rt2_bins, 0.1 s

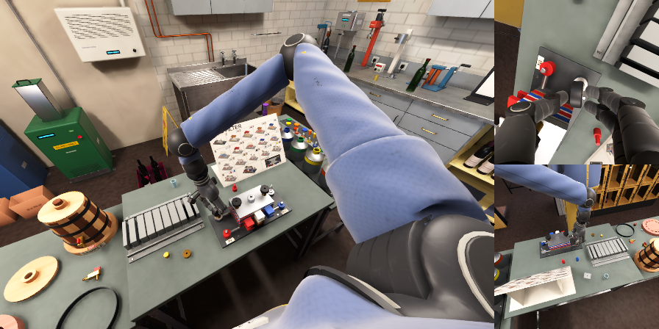R 595 -155 101, -9 -16 -98, 93 33 -14, 29, tips 0 -26 176, 15 24 177, -15 25 178. Base. Camera 130 -47 775, 64 -36 -67, -49 -87 0

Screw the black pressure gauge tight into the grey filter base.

0 127 128 136 128 131 139 206 128 128 128 128 128 128 128 128 128 128 128 128
